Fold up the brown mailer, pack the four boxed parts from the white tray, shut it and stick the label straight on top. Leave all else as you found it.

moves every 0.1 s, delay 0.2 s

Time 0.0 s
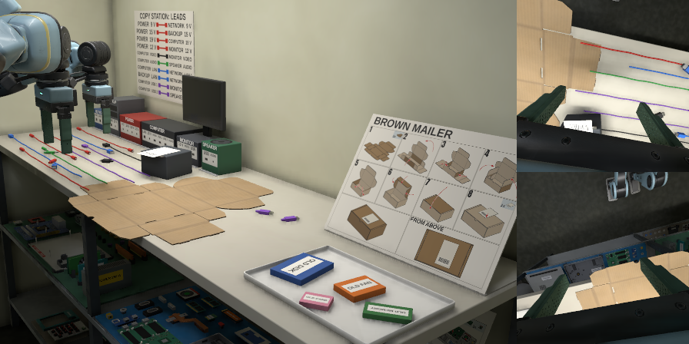C516 R394574555500600500441500581110e387521479 L384587672500600499441500581110e313551690

hold
R500498500 L500498500
R500492500e501495499 L500492500e503505500
R499485500e501488499 L500484499e505504499
R500479500e500483499 L500478500e505498497
R500474499500500499500e499481499 L500473500501500500500e506493495
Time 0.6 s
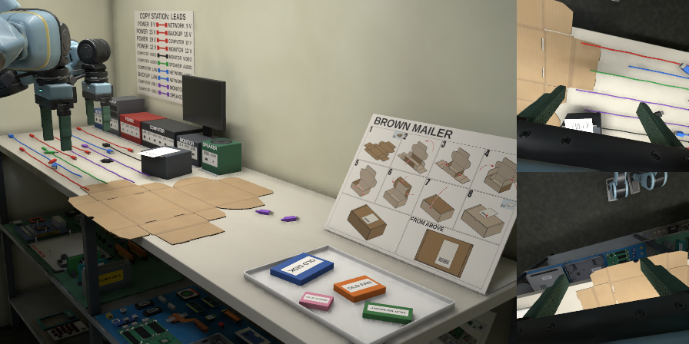C516 R394570555500600500441500581110e387518478 L384583671500600499441500581110e314552690

R500474499e498479499 L499474500e504490495
R499478500e498478499 L500477499e502487496
R499480500e498478499 L500479499500500499500e501486496
R500479500501500500500e497478499 L500479500e501485495
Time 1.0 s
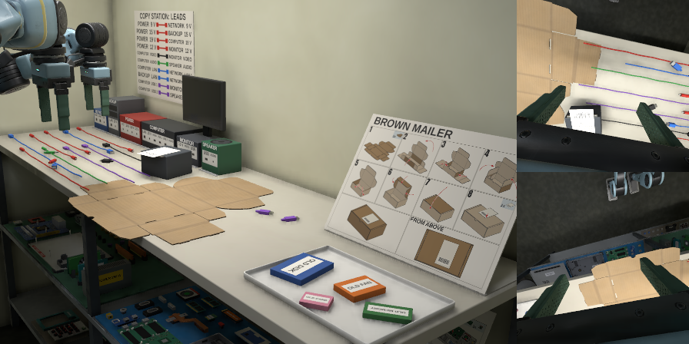C516 R394559555501600500441501581110e386509478 L384572671500600500441500581110e316547688

R500477500e496477499 L500477501e501483494
R500479500e497477500 L500478500e501482494
R500480500e497476500 L500480499e500481494
R500480500e497475500 L500480500e499479493
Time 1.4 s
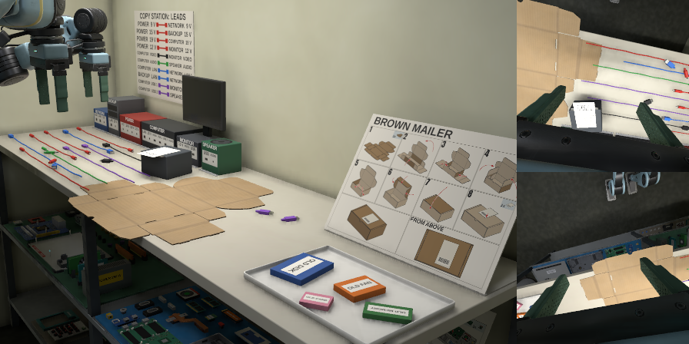C516 R394550555501600501441500581110e385499478 L384562671501600500441501581110e316540685

R500480500e496474501 L500480500e498479492
R500482500e496474501 L500483500e498480491
R501487501499500500500e498474502 L500489500500500501500e497482491
R502495501499500501500e500484503 L501498501499500501500e499491493
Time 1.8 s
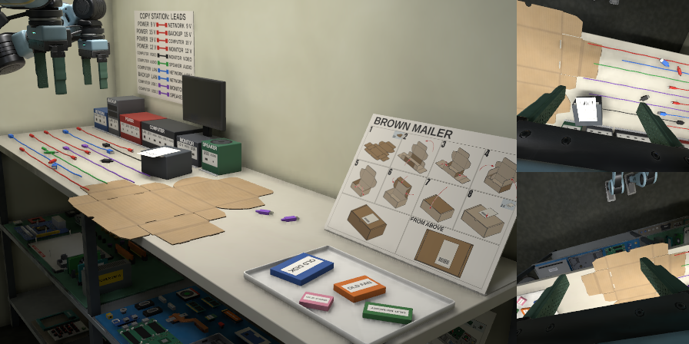C516 R394541555501600501441500581110e383488478 L384553671501600500441500581110e315531682

R502501501e502496502 L501504501499500501500
hold
hold
hold
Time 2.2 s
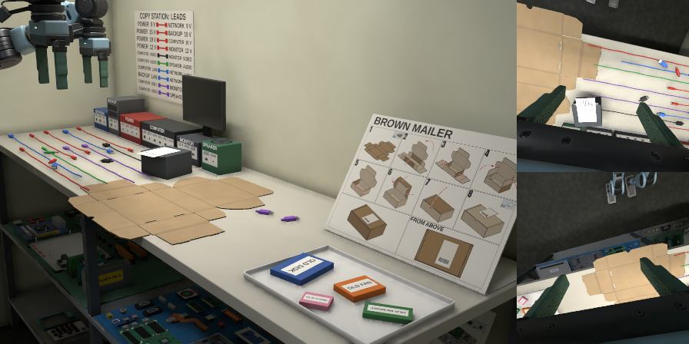C516 R394541555500600500441500581110e384485479 L384554672499600499441500581110e315530680

hold
B500499500
B501496500
B503492501
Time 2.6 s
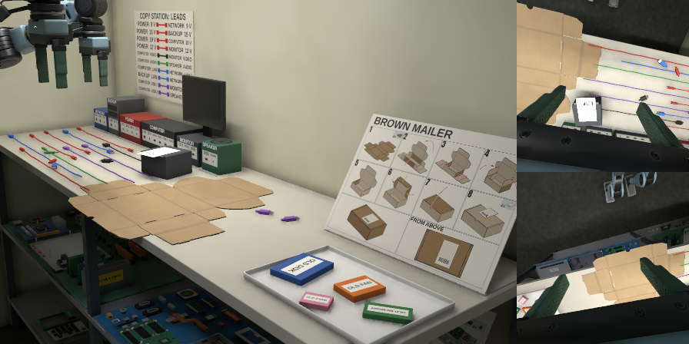C516 R394540555500600500441500581110e384484479 L384553671500600499441500581110e315529680

B504488501
L502500499 B506484501
B507480501
B508476502
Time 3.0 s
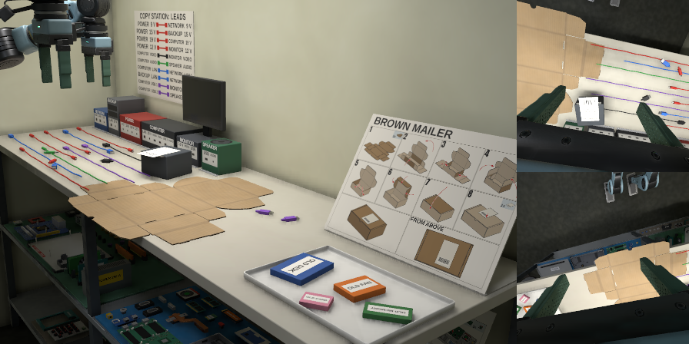C516 R399540552501600500441500580110e388484476 L389553668500600499441500580110e319529678

B509473502
B510470503
B511468503
R500500500 B512466503
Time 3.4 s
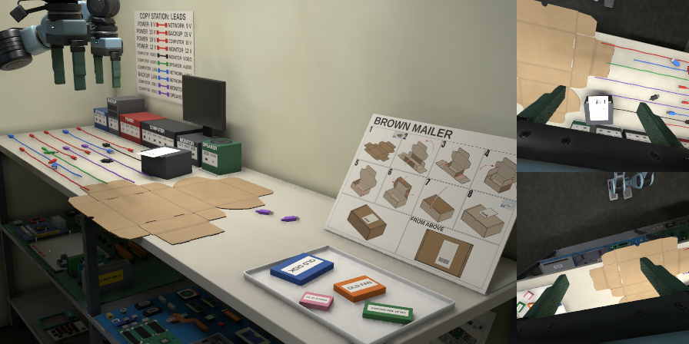C516 R408540546501600500440500580110e398484470 L397553662500600499440500580110e328529671

B512464502
B512463503
B513462503
B513461503
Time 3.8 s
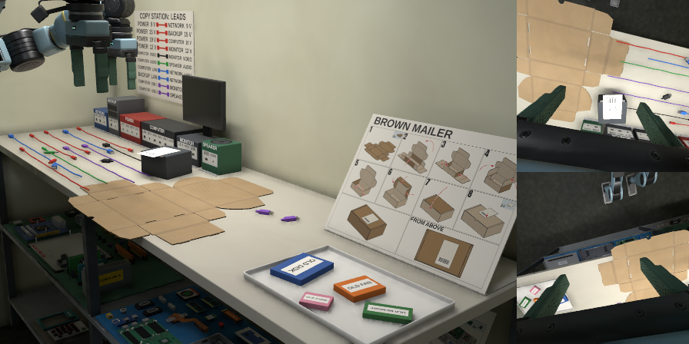C516 R422540538500600500439500580110e412484461 L410554654500600499439500580110e340529662

B513462503
B513463503
B512464503
B511465502
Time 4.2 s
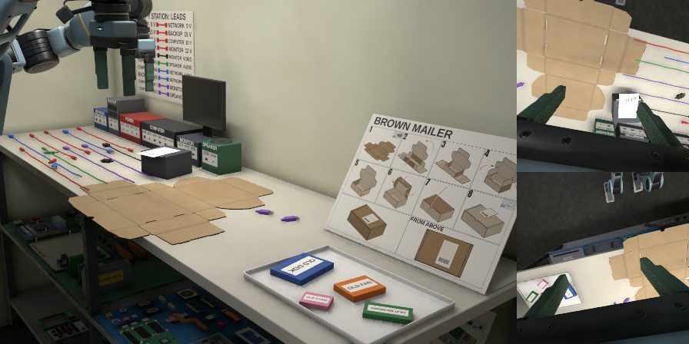C516 R436540529500600500439500579110e428484452 L423553645500600499439500579110e354529652

B511467502
B510470502
B509473503
B508476502
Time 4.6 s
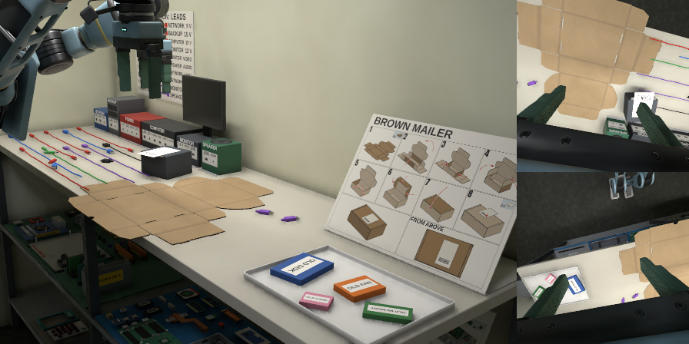C516 R449540521500600500438500579110e441484445 L435553637500600499438500579110e365529644

B507479502
B506483501
B505487501
B503491501
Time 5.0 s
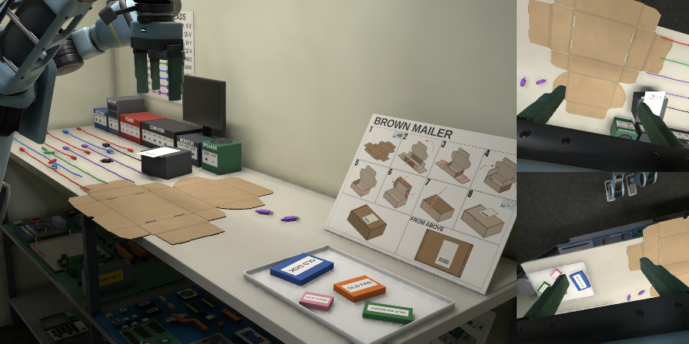C516 R457540516500600500438500578110e449484440 L443553632500600499438500578110e373529639

B501495501
hold
hold
hold
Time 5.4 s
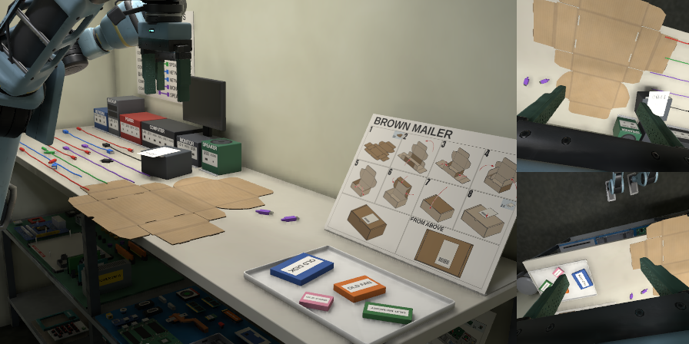C516 R459540515500600500438500578110e452484438 L445553631500600499438500578110e375529637

hold
hold
hold
hold
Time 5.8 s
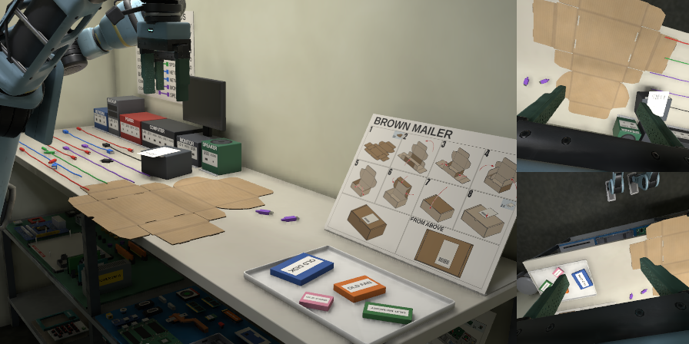C516 R459540515500600500438500578110e452484438 L445553631500600499438500578110e375529637

hold
R500500500500500500460 L488518513503500497477e476503518
R500500500500500500460 L476537526506500493460e453506533
R499500501500500500460 L469547532506500492460e446515534
R499499501500500500460 L469546531506501492460e448522527
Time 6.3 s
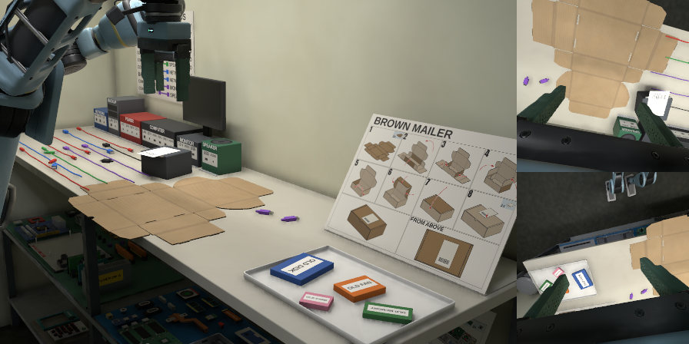C516 R459540515500600500438500578102e452484438 L442559634503600503437500578099e365531644

R500500500500500500460 L470546530506500493463
R501500499500500500460 L471543530506500493460
R500500500500500500460 L471544530506500493468
R500500500500500500463 L471545531506500492466
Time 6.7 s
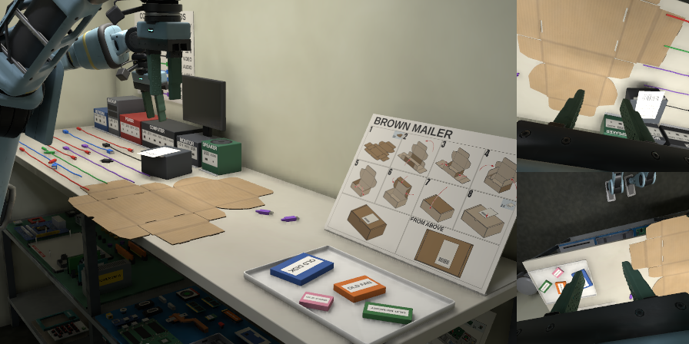C516 R459540515500600500438500578037e452485438 L427581650516598513438500578034e344541654

L476545531506501493500
L484546531505501494500e469516500
L496548532504500495500e485515498
L505545531503500496500
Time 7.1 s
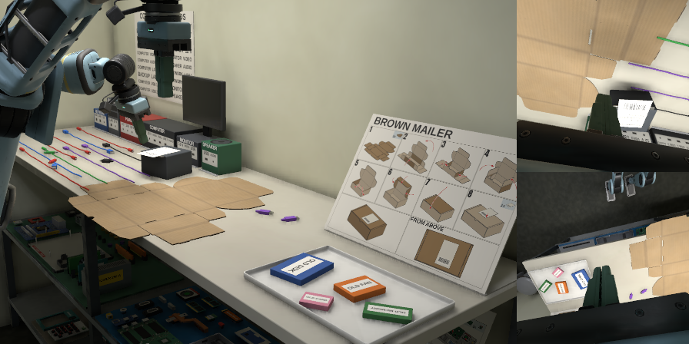C516 R459540515500600500438500578000e452485438 L417600663526594520439500579000e326550657

L506530519
hold
L501499500
hold
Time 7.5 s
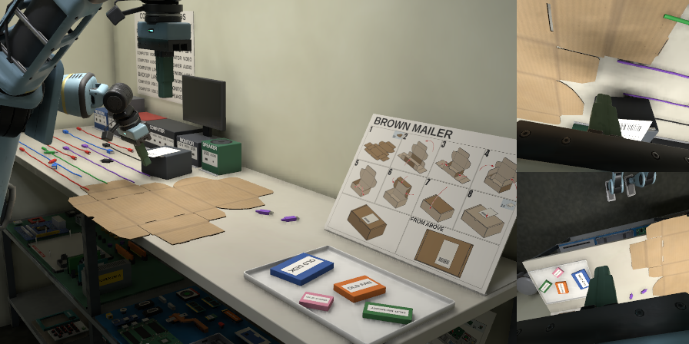C516 R459540515500600500438500578000e452484438 L419613672530593522439500579000e326554656

L500500500
hold
hold
R501500500501501500500
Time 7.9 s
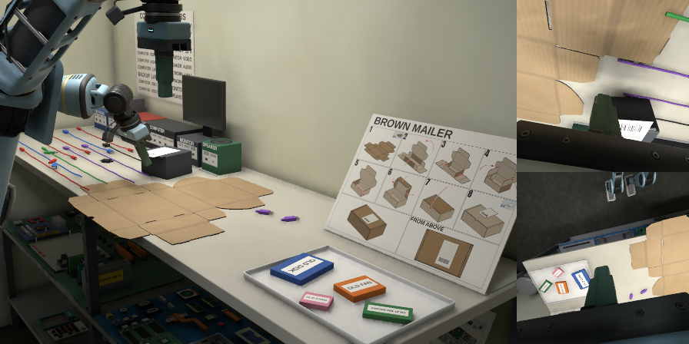C516 R459540515500600500438500578000e452484438 L419613672530593523439500579000e326554656

R505500499502502500500
R509500498504503500500
R512499498506503500500e498507489
R515499497507504500500e497508486
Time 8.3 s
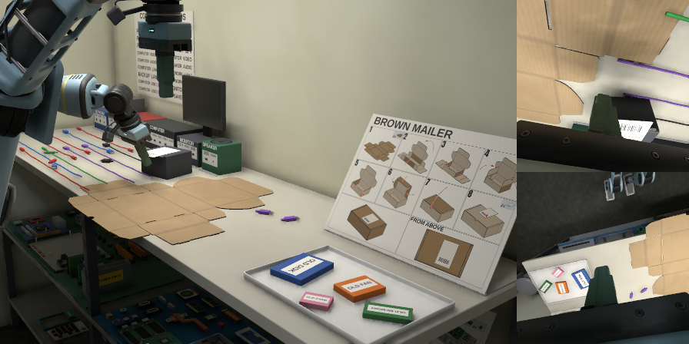C516 R460540515500600502439498579000e452486436 L419613672530593523439500579000e326554656

R518500496508506500500e498512484
R521501495510507499500e499516481
R524502494511508500500e499520479
R527503494512508500500e499523478
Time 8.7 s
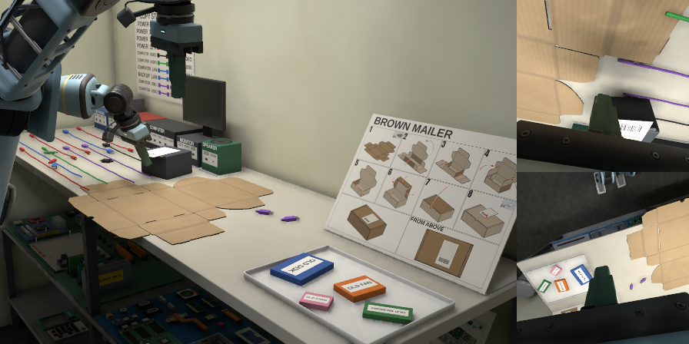C516 R468540513502599516446488583000e451491429 L419613672530593523439500579000e326554656

R529506493513509500500e500527479
R530507492514509500500e500531478
R531510492513509501500e502534480
R531515493513509502500e503536484
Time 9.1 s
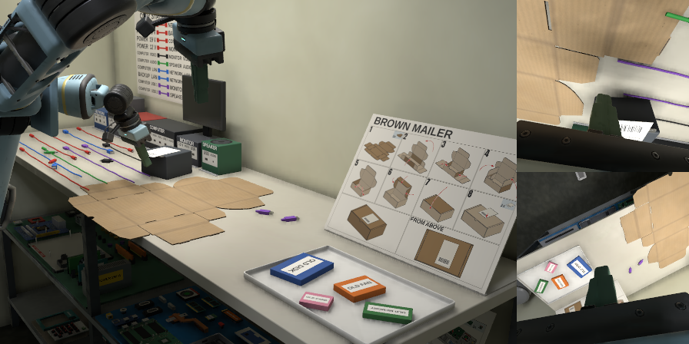C516 R479542510504595532456473586000e450503420 L419613672530593523439500579000e326554656

R531520494512509502500e504540486
R529525495511509503500e506543491
R527529497509509504500e507544495
R524535501508508505500
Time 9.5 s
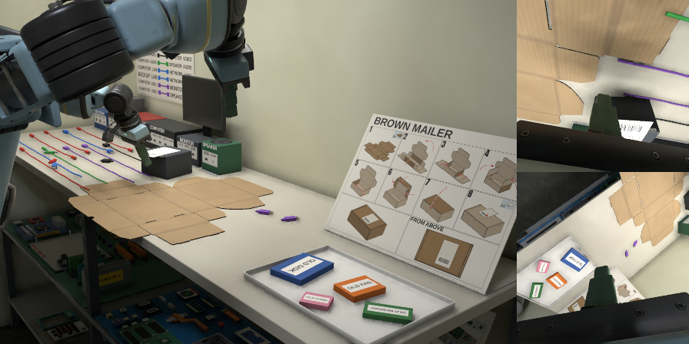C516 R492549507507587549468456584000e452520414 L419613672530593523439500579000e326554656

R521539506506507506500
R516543512504506506500e512544511
R512546518502504507500e513542516
R507545526501502506500e515539522
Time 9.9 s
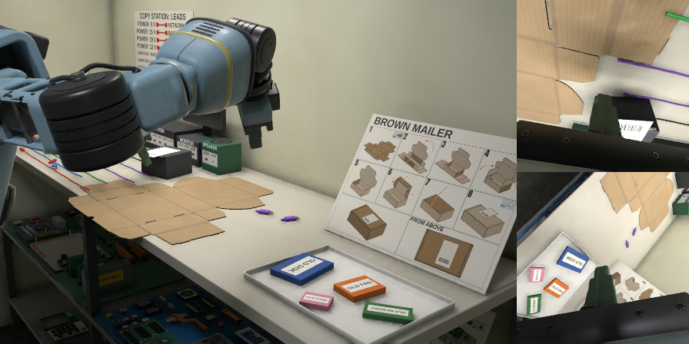C516 R502564508506582557481445581000e456540416 L419613671530593523439500579000e326554656

R502545532500501506500e515537527
R497545538499499505500e515535531
R493541543498497503500e516529536
R488540547496495502500e516525540
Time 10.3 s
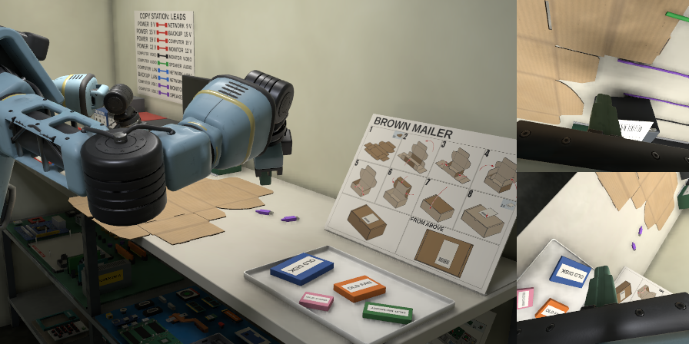C516 R504584520499581558489442581000e463556427 L419613671530593523439500579000e326554656

R485534549495495501500e516519543
R483530549494494499500e515514545
R481527548493492497500e513510546
R480522547493492495500e512505546
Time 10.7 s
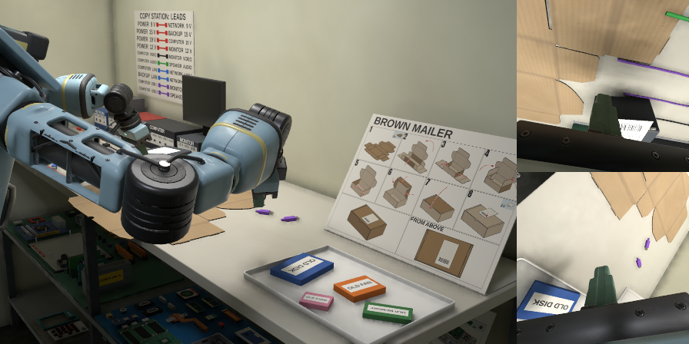C516 R499600541493585553484447583000e471565445 L419613672530593523439500579000e326555656

R480519544493492493500e510501545
R480517542493492492500e508498545
R482512538493492491500e506494544
R484510534493492489500e504492542
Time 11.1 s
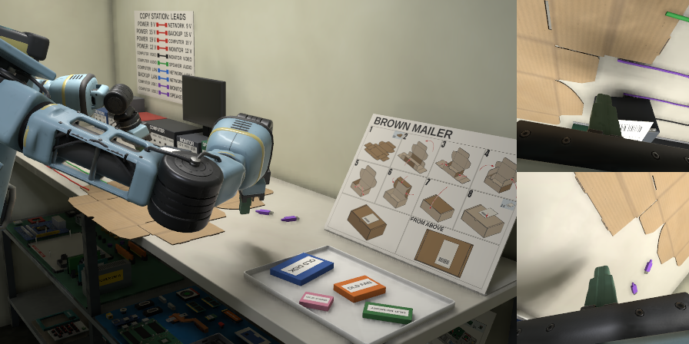C516 R491610561494590543470458585000e476566465 L419613672529593523439500579000e326554656

R487507531493492488500e503489539
R489505528494493488500e501488537
R492503525494494488500e500488533
R494500521495494488500e499487530
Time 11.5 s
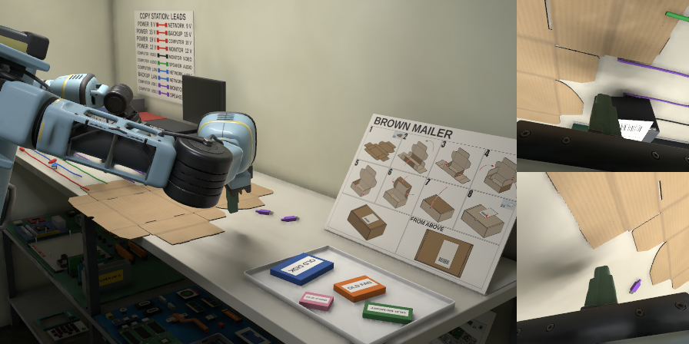C516 R485614577506595531452475584000e477562483 L419613672529593523439500579000e326554656

R496500518496495489500e498487526
R497498517497495490500e497487523
R498498514497496491500e497489521
R499498511497497492500e498491517
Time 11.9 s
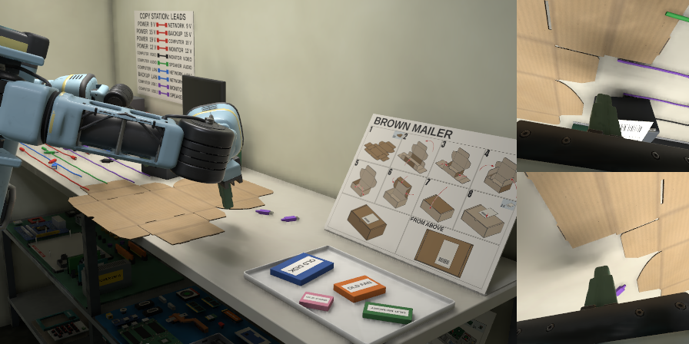C516 R483614586519595526443490581000e477556495 L419613672530593523439500579000e326554656

R500498509498497493500e498492513
R500497507499498494500e498494509
R500497504499499496500e498496506
Re499498503
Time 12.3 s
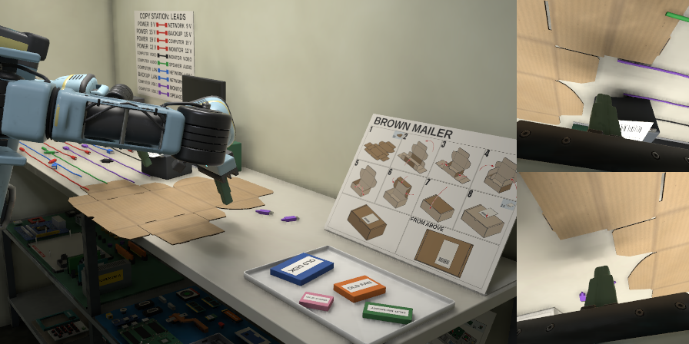C516 R483613590528593524439499579000e476553501 L419613672530593523439500579000e326554656

hold
hold
R500511501 L500511500
R499521502 L500522501
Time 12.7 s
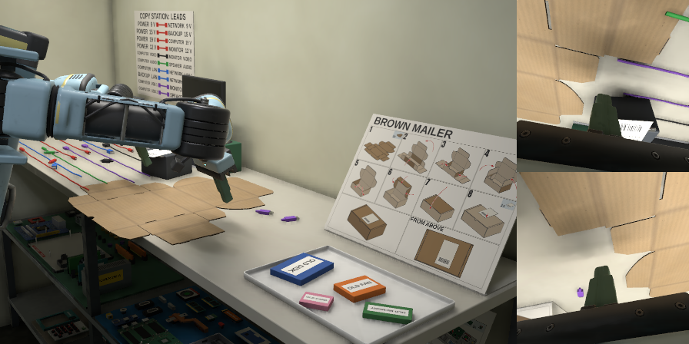C516 R483613590530593523438500579000e476552502 L419613672530593523439500579000e326554656

R498526502 L501527501
R499522503501500500500 L501524501
R499518502 L500518500
R499511501 L500511500501499500500
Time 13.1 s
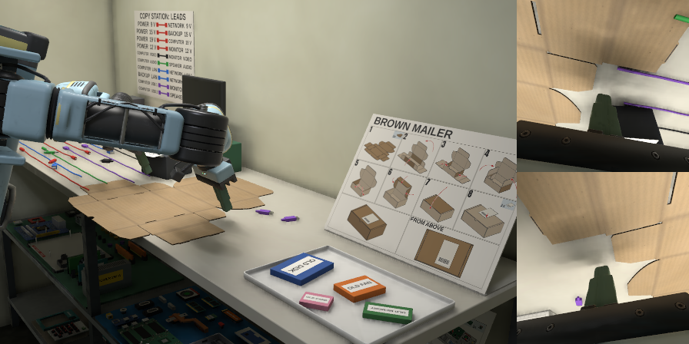C516 R482621591529593523438500579000e474557503 L419622672530593523439500579000e327559655

L501505500
L500502500500500500500
L500501500
hold
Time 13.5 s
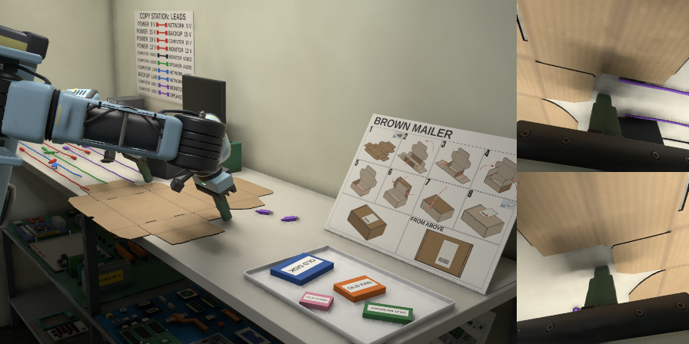C516 R482625592529593524438500579000e474558503 L419626672529593524438500578000e328560654

hold
L500503500
L500504500
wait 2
R499501501 L501502499
R497500503 L503500497
R495500506 L505500494
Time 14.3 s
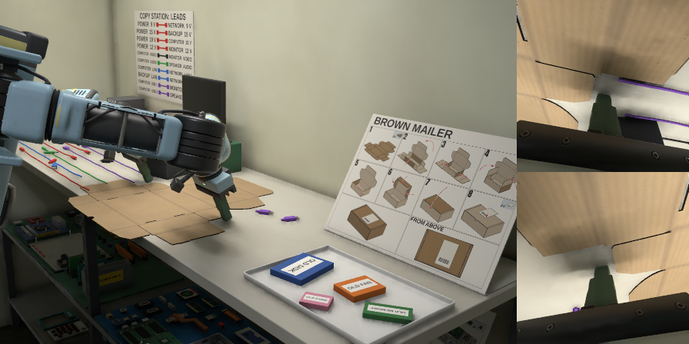C516 R482625592530593524438500579000e474558503 L419626672530593523438500579000e328560654

R493499508 L507499492
R496496506 L504496495
R499492502 L502492499
R498487503 L502487498e501492502
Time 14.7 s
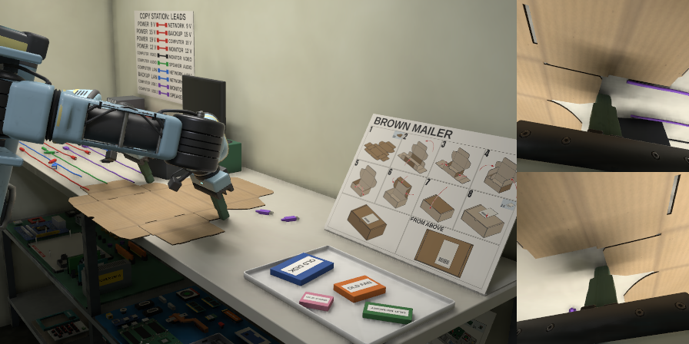C516 R480624594530593523439500579000e473558505 L421625670529593524438499579000e329560654

R496484504 L503484496e501490503
R494480506 L505481494
R492479509 L507480491
R490479512 L511478487
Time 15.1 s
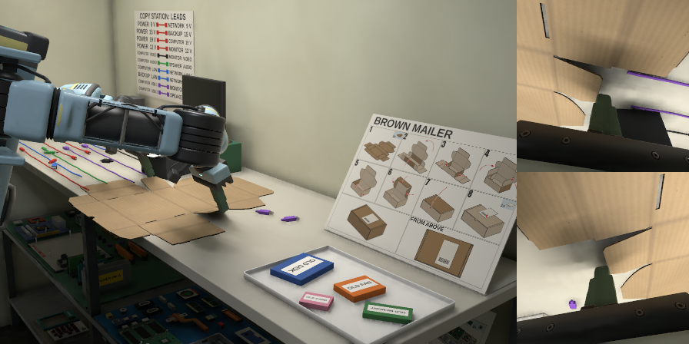C516 R479617595530593523439500579000e474555506 L422618668529593524438499578000e330557655

R488481515 L513481484
R485486518 L515487482
R484491519 L516492481
R483497521 L517498480
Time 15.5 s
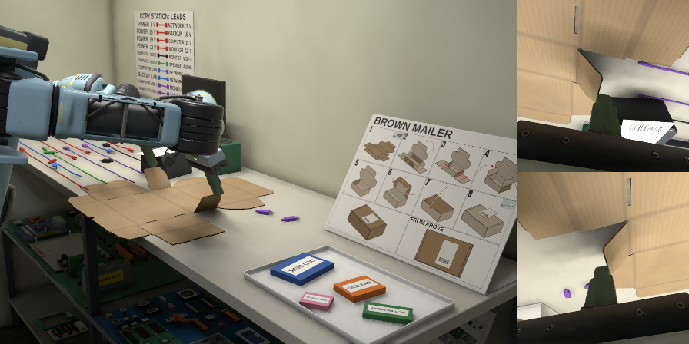C516 R474609601530593523439500579000e472551512 L427610662529593524438499578000e334555655

R482502521 L518499481
R483504521 L517502481
R484504519 L516504481
R485509518 L515509482e517503494
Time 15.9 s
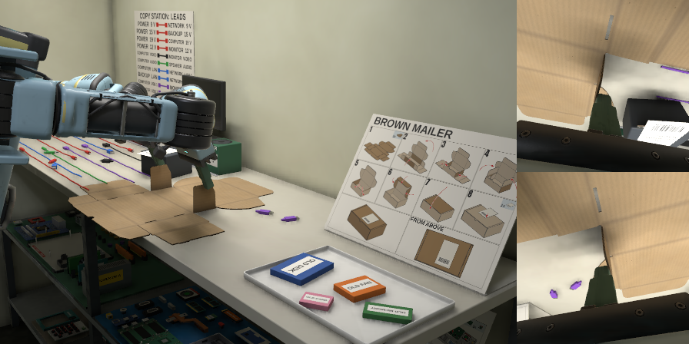C516 R467610610529593523439500579000e467551521 L434611653529593523438500579000e341556653

R487512516 L513512484e515504494
R489515514 L511515487e513506494
R491517511 L509517489
R493517508 L507517492
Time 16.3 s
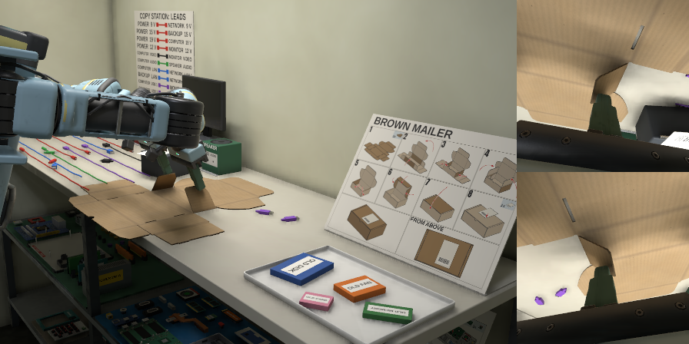C516 R463614616529593523438500579000e461554528 L439615647529593523438500579000e348558650

R495515505 L504516494
R497510503 L502510497
hold
L500500500
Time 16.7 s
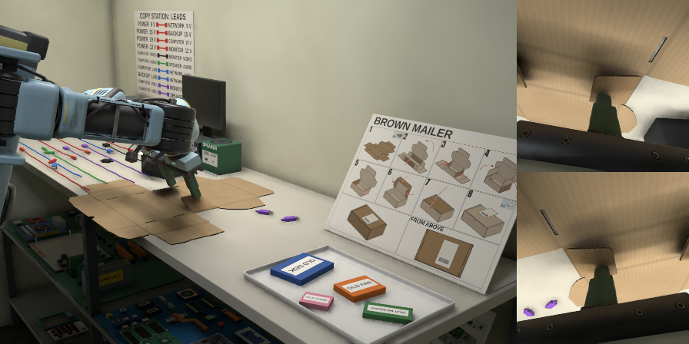C516 R460621619529593523438500579000e457557531 L441621644529593523438500579000e350561648

hold
R501498500 L500498500
R501486499 L500487500
R501473499 L499474501
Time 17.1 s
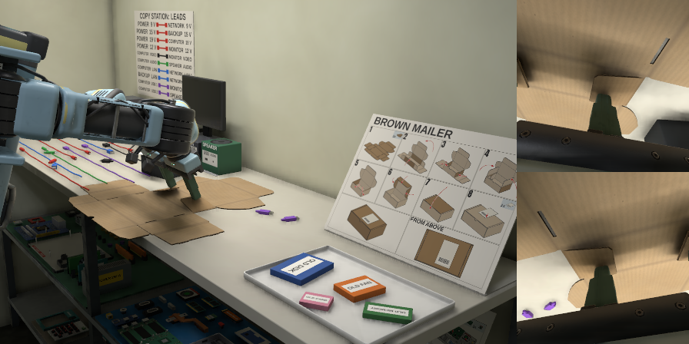C516 R460620619529593524438500579000e457557531 L441621644529593523438500579000e350561648

R501467499 L499467501
R501470498 L496469499
R500481499 L479482487e485490508
L461495475499500501500e472496510
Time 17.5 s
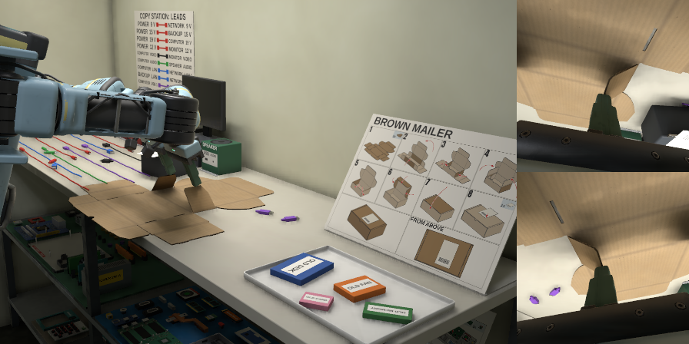C516 R461608618530593524438500579000e460550530 L440609644530593523438500579000e349556650

L451502469e467501508
R500500500500502500514 L451502468499500501500e469502506
R498504500501512503513 L453503466499500502500e472502504
R496508500502523507518 L456505464e478504502
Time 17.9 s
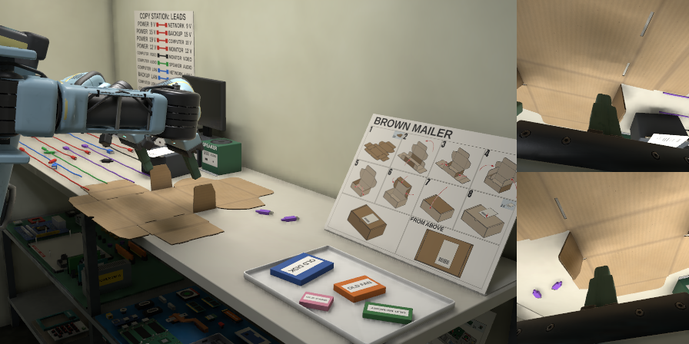C516 R461606618530593523439499579008e460549530 L421607633529593523438500579000e336555654

R494508502503528508500 L464507461500503502500
R493511501502529508522 L473512456501506502500
R494509501503529507500 L484515451503509502500
R495509501503529507513 L492517447504511503500
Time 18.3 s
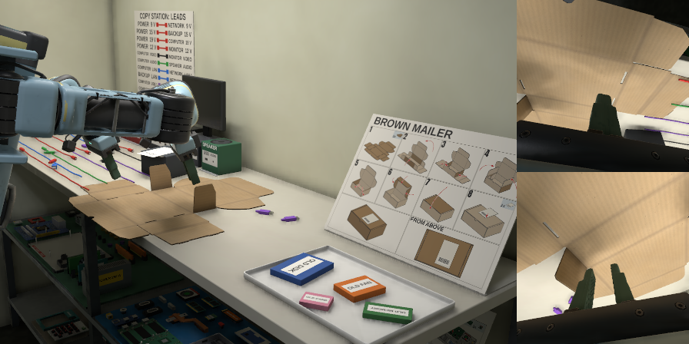C516 R458610619527595516474491596039e456552534 L405610616528594522442498581000e331559654

R494510501503529508500 L496519444504512503500e541521484
R493510501503529508512 L497519445504512502500e544522480
R493509501503529508500 L497519445504512502500e544524475
R493509502503529507513 L496518449504511502500e540523471
